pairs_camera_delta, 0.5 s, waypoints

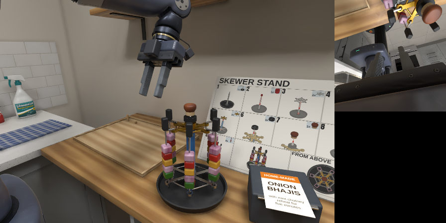R -40 -49 463, -25 96 -9, 79 15 -59, 37. Base. Camera 1272, -5 -95 -30

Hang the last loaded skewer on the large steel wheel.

position x=-49 y=-15 z=-27 grip=+3 | base forward=+0 left=+0 turn_left=+0.0
